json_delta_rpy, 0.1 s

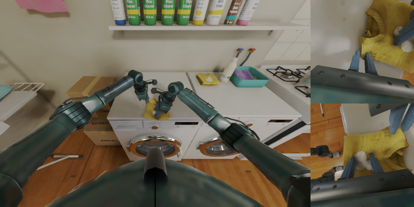R 524 -6 873, 5 45 -89, 100 -1 5, 38. L 622 52 887, 23 -23 -95, -97 1 -24, 15. Base. Head 0 45. Camera 111 0 1358, 71 0 -71, 0 -100 0

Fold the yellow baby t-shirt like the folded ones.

{"left": {"position": {"x": 2.1, "y": 0.8, "z": 1.8}, "rotation": {"roll": 0.0, "pitch": -0.5, "yaw": 0.0}}}
